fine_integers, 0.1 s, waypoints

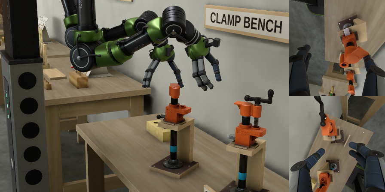R 408 -494 414, 33 -27 -91, -84 -52 -15, 61, tips 0 -40 146, 12 38 147, -12 38 147. L 364 -230 351, -11 -25 -96, 99 5 -12, 126, tips 0 78 144, 12 -74 147, -12 -74 147. Base. Camera -356 -1674 736, 39 88 -26, 91 -41 0
40823,-49440,41434,25974,-15055,6547,6111,0,-3978,14580,1152,3837,14664,-1151,3848,14654,36387,-23023,35105,20637,22110,-3904,12610,0,7779,14390,1152,-7398,14686,-1151,-7387,14682,0,0,0

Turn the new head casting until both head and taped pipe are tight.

40769,-49496,41433,25901,-15058,6486,6215,0,-3971,14585,1151,3873,14668,-1151,3884,14658,33663,-20777,35126,20430,22238,-3856,12610,0,7643,14446,1152,-7429,14700,-1152,-7418,14670,-20,10,0
